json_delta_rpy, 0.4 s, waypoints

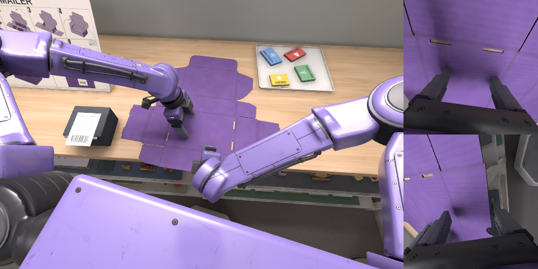R 307 63 866, 45 19 -87, -88 -10 -47, 82. L 422 164 878, 3 -26 -97, 100 10 0, 81. Base. Head 17 63. Camera 109 18 1462, 44 13 -89, 29 -96 0

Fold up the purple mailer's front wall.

{"right": {"position": {"x": 14.7, "y": 1.7, "z": 26.6}, "rotation": {"roll": -0.3, "pitch": 2.9, "yaw": 1.5}}, "left": {"position": {"x": -0.8, "y": -0.1, "z": -7.5}, "rotation": {"roll": -0.1, "pitch": -0.2, "yaw": 0.0}, "grip": 0.87}, "base": {"forward": -0.2, "left": 0.0, "turn_left": 0.0}}
